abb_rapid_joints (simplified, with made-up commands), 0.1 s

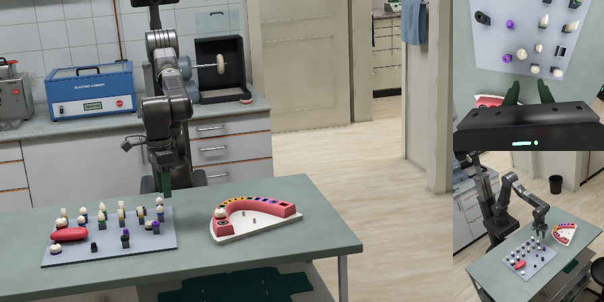R joints -5 37 65 0 78 79, 628 -13 981, 0 0 -100, -96 -28 0, 38. Torso joints 377. Base. Camera 2191 44 1567, -95 7 -30, 10 99 -8
MoveAbsJ [-5.2,37.3,64.7,0.1,77.7,79.2], v10, fine, tool0;
g_MoveTo 38.1;
Set_torso [376.8];
Set_base [0.0,0.0,0.0];

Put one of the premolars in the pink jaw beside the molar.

MoveAbsJ [-3.5,36.7,67.4,0.1,76.1,88.8], v200, fine, tool0;
Set_base [0.2,0.0,0.0];
